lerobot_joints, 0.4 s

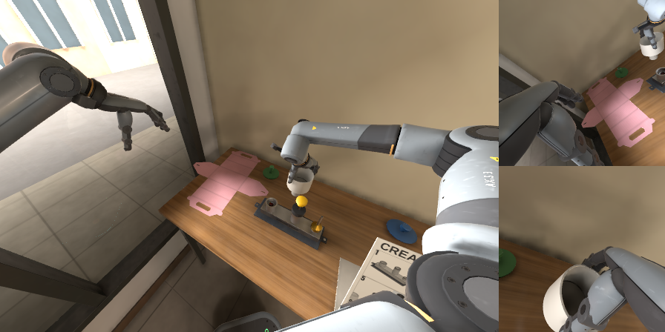R joints 70 76 -80 99 -125 84 -69, 556 -339 994, 2 -1 -100, 41 -91 1, 95, tips 17 -10 122, 29 101 124, 6 103 125, -17 97 121. L joints 62 69 -36 107 91 -74 6, 602 177 1234, 0 0 -100, -71 70 -1, 96, tips 17 13 122, 29 -106 123, 6 -107 125, -18 -107 121. Torso joints 745. Base. Camera 130 -19 1504, 71 -17 -69, -23 -97 0
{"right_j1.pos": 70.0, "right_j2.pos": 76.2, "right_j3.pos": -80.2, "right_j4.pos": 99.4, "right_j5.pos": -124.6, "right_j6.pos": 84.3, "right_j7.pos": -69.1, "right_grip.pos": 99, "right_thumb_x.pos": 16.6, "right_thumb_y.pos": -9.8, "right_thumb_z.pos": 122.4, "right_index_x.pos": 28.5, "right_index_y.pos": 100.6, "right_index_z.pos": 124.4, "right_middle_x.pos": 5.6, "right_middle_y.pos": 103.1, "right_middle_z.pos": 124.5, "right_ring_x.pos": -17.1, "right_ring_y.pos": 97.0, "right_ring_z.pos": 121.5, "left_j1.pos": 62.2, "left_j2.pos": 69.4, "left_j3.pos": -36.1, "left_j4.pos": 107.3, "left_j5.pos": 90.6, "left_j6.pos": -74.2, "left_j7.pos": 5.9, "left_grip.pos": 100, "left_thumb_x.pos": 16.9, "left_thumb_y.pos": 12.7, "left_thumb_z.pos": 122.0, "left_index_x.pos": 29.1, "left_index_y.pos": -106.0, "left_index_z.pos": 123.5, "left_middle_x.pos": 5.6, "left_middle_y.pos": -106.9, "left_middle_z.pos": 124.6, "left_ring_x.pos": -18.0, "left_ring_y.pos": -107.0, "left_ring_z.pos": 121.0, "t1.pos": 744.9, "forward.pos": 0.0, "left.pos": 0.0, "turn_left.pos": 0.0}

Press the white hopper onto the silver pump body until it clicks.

{"right_j1.pos": 74.5, "right_j2.pos": 76.6, "right_j3.pos": -77.8, "right_j4.pos": 111.4, "right_j5.pos": -123.4, "right_j6.pos": 87.3, "right_j7.pos": -74.0, "right_grip.pos": 83, "right_thumb_x.pos": 18.0, "right_thumb_y.pos": 27.3, "right_thumb_z.pos": 125.5, "right_index_x.pos": 27.5, "right_index_y.pos": 77.9, "right_index_z.pos": 127.5, "right_middle_x.pos": 5.6, "right_middle_y.pos": 90.1, "right_middle_z.pos": 125.5, "right_ring_x.pos": -17.2, "right_ring_y.pos": 91.3, "right_ring_z.pos": 121.9, "left_j1.pos": 62.1, "left_j2.pos": 69.5, "left_j3.pos": -36.0, "left_j4.pos": 107.3, "left_j5.pos": 90.7, "left_j6.pos": -74.2, "left_j7.pos": 5.8, "left_grip.pos": 100, "left_thumb_x.pos": 16.9, "left_thumb_y.pos": 12.7, "left_thumb_z.pos": 122.0, "left_index_x.pos": 29.1, "left_index_y.pos": -106.0, "left_index_z.pos": 123.5, "left_middle_x.pos": 5.6, "left_middle_y.pos": -106.9, "left_middle_z.pos": 124.6, "left_ring_x.pos": -18.0, "left_ring_y.pos": -107.0, "left_ring_z.pos": 121.0, "t1.pos": 744.9, "forward.pos": 0.0, "left.pos": 0.0, "turn_left.pos": 0.0}
